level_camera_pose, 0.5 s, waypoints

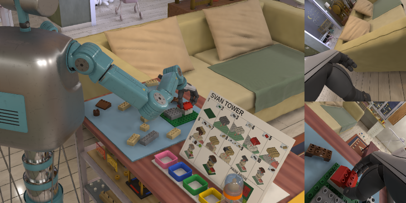R 170 990 1686, 0 100 0, 82 0 58, 42, tips 16 19 124, 21 75 125, 4 76 125. L -465 905 2028, 0 100 0, -27 0 -96, 73, tips 15 -3 124, 21 -91 125, 4 -91 125. Base. Camera 1852, 0 50 87, 100 -1 0
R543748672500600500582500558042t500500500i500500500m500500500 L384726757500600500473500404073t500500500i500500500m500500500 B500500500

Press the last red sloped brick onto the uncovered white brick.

R542749672500600500582500558027t501524494i500484497m499491497
